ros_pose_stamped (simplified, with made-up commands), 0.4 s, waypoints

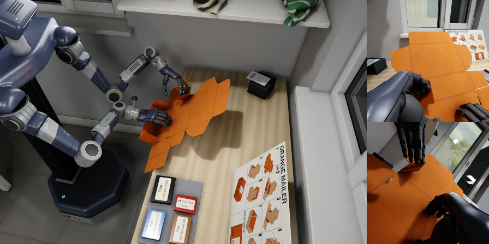R 561 91 816, 70 2 -72, 72 0 70, 62, tips 15 9 125, 21 85 125, 4 85 126, -12 86 122, -28 88 109. L 586 197 931, 17 -64 -75, -98 -1 -21, 62, tips 15 -8 124, 21 -84 126, 4 -85 125, -12 -86 122, -28 -88 109. Base. Camera 854 -753 1872, -15 63 -76, 98 21 -1
right_pose: {position: {x: 0.5610, y: 0.0915, z: 0.8164}, orientation: {x: 0.653, y: 0.657, z: 0.272, w: 0.261}}
right_gripper: {position: 0.0615}
right_thumb: {thumb_x: 0.0150, thumb_y: 0.0086, thumb_z: 0.1247}
right_index: {index_x: 0.0209, index_y: 0.0849, index_z: 0.1249}
right_middle: {middle_x: 0.0042, middle_y: 0.0853, middle_z: 0.1256}
right_ring: {ring_x: -0.0123, ring_y: 0.0855, ring_z: 0.1217}
right_little: {little_x: -0.0277, little_y: 0.0877, little_z: 0.1093}
left_pose: {position: {x: 0.5862, y: 0.1968, z: 0.9314}, orientation: {x: 0.638, y: -0.684, z: 0.311, w: 0.169}}
left_gripper: {position: 0.0618}
left_thumb: {thumb_x: 0.0147, thumb_y: -0.0080, thumb_z: 0.1239}
left_index: {index_x: 0.0213, index_y: -0.0841, index_z: 0.1260}
left_middle: {middle_x: 0.0041, middle_y: -0.0854, middle_z: 0.1249}
left_ring: {ring_x: -0.0123, ring_y: -0.0860, ring_z: 0.1216}
left_little: {little_x: -0.0277, little_y: -0.0878, little_z: 0.1093}
base: {forward: 0.0000, left: 0.0000, turn_left: 0.000}

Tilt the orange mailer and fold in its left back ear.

right_pose: {position: {x: 0.5674, y: 0.0905, z: 0.8078}, orientation: {x: 0.653, y: 0.658, z: 0.269, w: 0.260}}
right_gripper: {position: 0.0613}
right_thumb: {thumb_x: 0.0176, thumb_y: 0.0093, thumb_z: 0.1251}
right_index: {index_x: 0.0209, index_y: 0.0850, index_z: 0.1249}
right_middle: {middle_x: 0.0047, middle_y: 0.0864, middle_z: 0.1261}
right_ring: {ring_x: -0.0123, ring_y: 0.0851, ring_z: 0.1217}
right_little: {little_x: -0.0276, little_y: 0.0877, little_z: 0.1093}
left_pose: {position: {x: 0.6093, y: 0.1662, z: 0.9138}, orientation: {x: 0.638, y: -0.683, z: 0.311, w: 0.171}}
left_gripper: {position: 0.0620}
left_thumb: {thumb_x: 0.0148, thumb_y: -0.0080, thumb_z: 0.1239}
left_index: {index_x: 0.0214, index_y: -0.0850, index_z: 0.1250}
left_middle: {middle_x: 0.0041, middle_y: -0.0855, middle_z: 0.1249}
left_ring: {ring_x: -0.0123, ring_y: -0.0862, ring_z: 0.1216}
